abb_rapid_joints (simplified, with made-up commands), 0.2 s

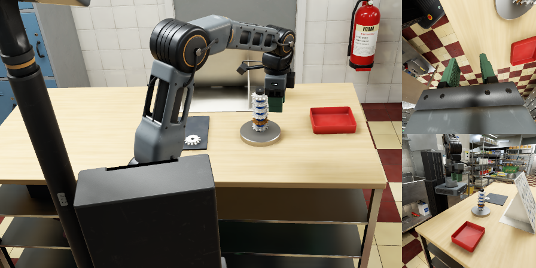R joints 53 15 99 -1 66 59, 324 -350 1074, -1 -1 -100, 93 -37 -1, 42. Torso joints 509. Base. Camera -736 -67 1747, 82 -5 -57, -11 -99 -8
MoveAbsJ [52.6,15.0,99.1,-0.9,66.0,59.4], v10, fine, tool0;
g_MoveTo 42.1;
Set_torso [509.4];
Set_base [0.0,0.0,0.0];

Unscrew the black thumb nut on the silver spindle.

MoveAbsJ [47.0,20.5,91.3,-0.6,68.3,91.9], v300, fine, tool0;
Set_base [0.1,0.0,0.0];
